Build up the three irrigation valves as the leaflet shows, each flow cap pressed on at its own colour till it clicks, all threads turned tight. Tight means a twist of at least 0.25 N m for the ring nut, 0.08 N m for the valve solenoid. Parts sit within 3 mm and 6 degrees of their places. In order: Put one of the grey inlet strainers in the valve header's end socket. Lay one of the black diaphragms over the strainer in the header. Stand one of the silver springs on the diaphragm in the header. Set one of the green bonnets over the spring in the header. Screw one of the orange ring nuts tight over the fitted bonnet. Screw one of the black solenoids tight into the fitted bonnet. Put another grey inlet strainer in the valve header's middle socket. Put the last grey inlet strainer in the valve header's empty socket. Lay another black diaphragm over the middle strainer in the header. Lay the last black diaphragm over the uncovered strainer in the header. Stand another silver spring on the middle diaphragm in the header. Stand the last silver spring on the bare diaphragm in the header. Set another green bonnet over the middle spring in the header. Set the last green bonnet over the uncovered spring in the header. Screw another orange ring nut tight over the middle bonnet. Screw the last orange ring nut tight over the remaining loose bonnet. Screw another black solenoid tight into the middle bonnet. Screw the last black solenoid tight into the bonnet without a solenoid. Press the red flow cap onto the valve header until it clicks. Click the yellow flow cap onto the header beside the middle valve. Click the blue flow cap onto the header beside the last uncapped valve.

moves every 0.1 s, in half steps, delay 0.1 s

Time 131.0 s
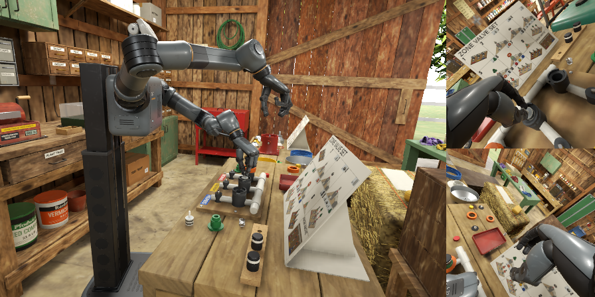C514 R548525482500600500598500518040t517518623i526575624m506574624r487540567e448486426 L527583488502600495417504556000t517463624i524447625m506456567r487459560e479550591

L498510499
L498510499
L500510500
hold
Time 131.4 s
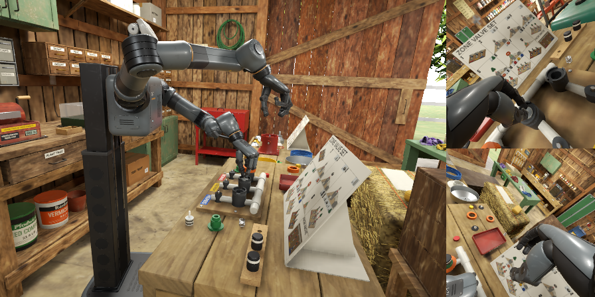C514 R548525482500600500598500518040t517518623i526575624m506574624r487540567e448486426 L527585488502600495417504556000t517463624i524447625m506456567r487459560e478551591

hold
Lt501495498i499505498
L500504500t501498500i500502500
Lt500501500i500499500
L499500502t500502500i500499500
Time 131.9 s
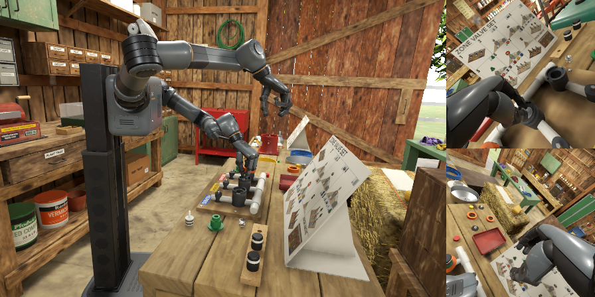C514 R548525482500600500598500518040t517518623i526575624m506574624r487540567e448486426 L527585488502600495417504556000t516464624i524446626m506456567r487459560e478551591

Lt500502500i500498499
L500494500t500503500i500498500
L500478500t501505500i501493500m500500501r500500501
L499458502t500510500i501489500m500500504r500501504
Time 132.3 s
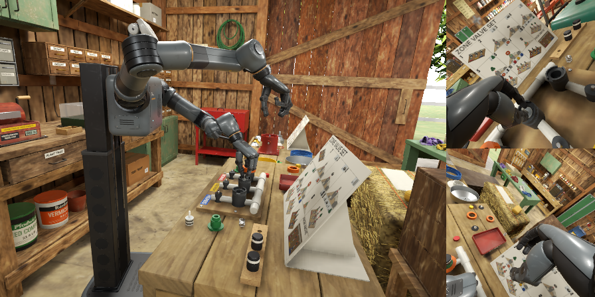C514 R548525482500600500598500518040t517518623i526575624m506574624r487540567e448486426 L527584488502600495417504556001t517467624i524443625m506456567r487459560e478550591

L499442521t500507500m500500506r500501505e515478518
L498432542502500501500m500500506r500501505
L498438565504498501500i500498500
L496450582r500500502
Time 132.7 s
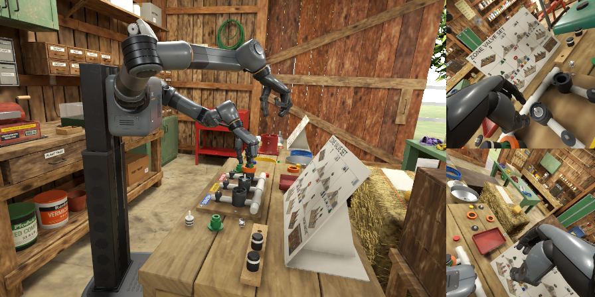C514 R548525481500600500598500518040t517518623i526575624m506574624r487540567e448486426 L526570497502600496417504555012t516474624i525434625m506456574r487460566e481547598

L496458588504500501500m500500501
L495462590505500504500
L493464589
L495470583504498501500
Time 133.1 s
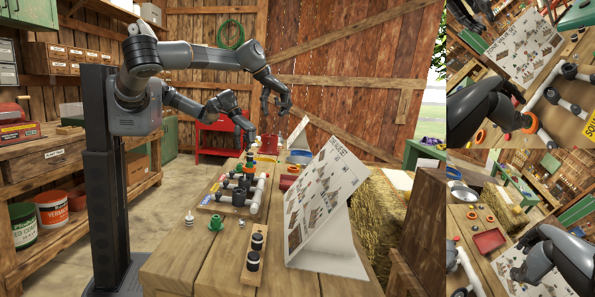C514 R548525482500600500598500518040t517518623i526575624m506574624r487540567e448486426 L525561517501600498417502555013t516474624i525433625m506456575r487460567e479546613

L496488563
L498506542
L499510521501500503500
Le500492506
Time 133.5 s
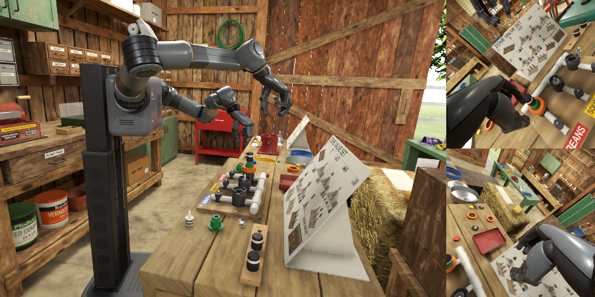C514 R548525482500600500598500518040t517518623i526575624m506574624r487540567e448486426 L524561527501600499416501554013t516474624i525433625m506456575r487460567e476547621

L501500498502500501500
hold
hold
L499500502 B501500495
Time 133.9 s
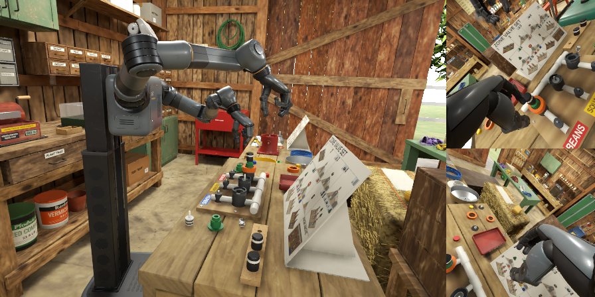C514 R548525482500600500598500518040t517518623i526575624m506574624r487540567e448486426 L525561527500600500416500555013t516474624i525433625m506456575r487460567e476546621

B502500485
B503500473
R499500496 L499500496 B504500463
B505500455
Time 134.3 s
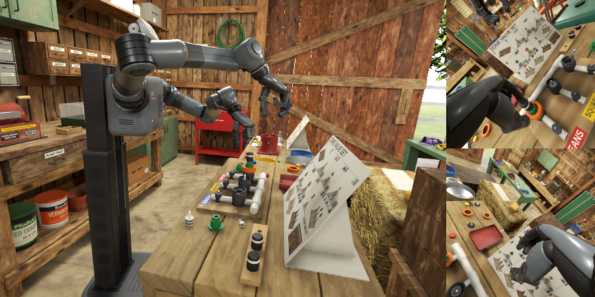C514 R545525471500600500599500511040t517518623i526575624m506574624r487540567e441486422 L524561518500600500420501560013t516474624i525433625m506456575r487460567e483546615

R498500495 B505500446
B506500439
L499498497 B507499433
B508499429
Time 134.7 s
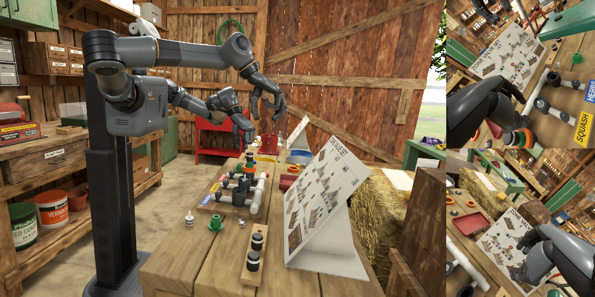C514 R532525445500600500600500493040t517518623i526575624m506574624r487540567e422486416 L521561494500600500432501574013t516474624i525433625m506456575r487460567e498546598

B509499425
B509499422
R498500499 B508499422
B508499422
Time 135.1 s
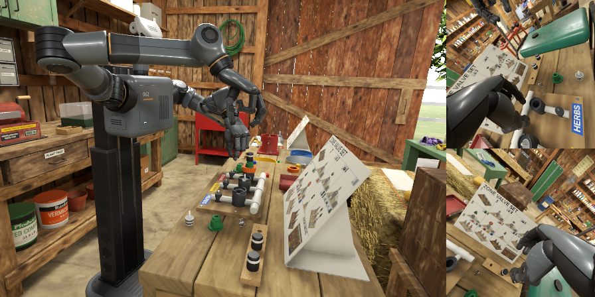C514 R509525414500600500595500470040t517518623i526575624m506574624r487540567e395486412 L510561465500600500452500587013t516474624i525433625m506456575r487460567e512545571

B508499424
B508499427
B508499433
B507499439
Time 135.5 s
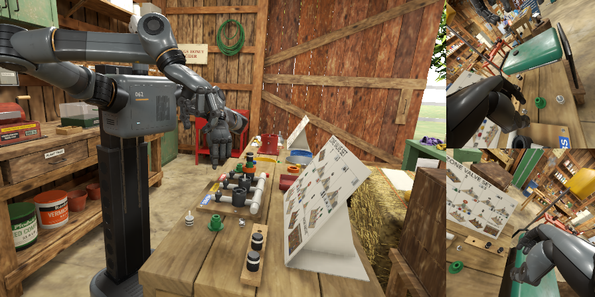C514 R481525391500600500586500449040t517518623i526575624m506574624r487540567e370486415 L493561441500600500473500596013t516474624i525433625m506456575r487460567e519545544

B506499447
R501498503 B505500454
L501500503 B504500463
B503500472
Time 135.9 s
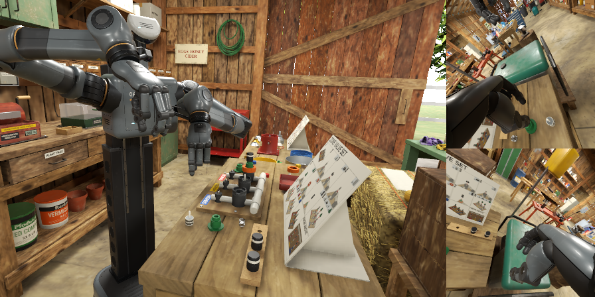C514 R461525380500600500578500437040t517518623i526575624m506574624r487540567e354486420 L480561427500600500487500599013t516474624i525433625m506456575r487460567e521545525

R503500503 B502500483
R505500504 L503500503 B500500492
hold
hold
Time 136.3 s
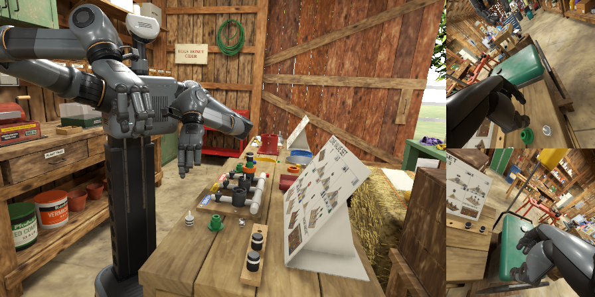C514 R457525378500600500576500435040t517518623i526575624m506574624r487540567e351486421 L477561425500600500490500600013t516474624i525433625m506456575r487460567e521546522

R500498500
hold
hold
hold
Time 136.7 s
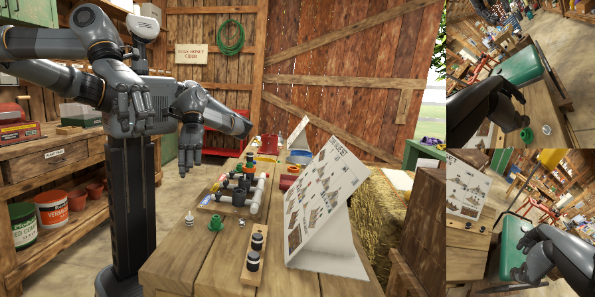C514 R457525378500600500576500435040t517518623i526575624m506574624r487540567e351486421 L477561425500600500490500600013t516474624i525433625m506456575r487460567e521546522

hold
L501518503
L502542505
L505564508
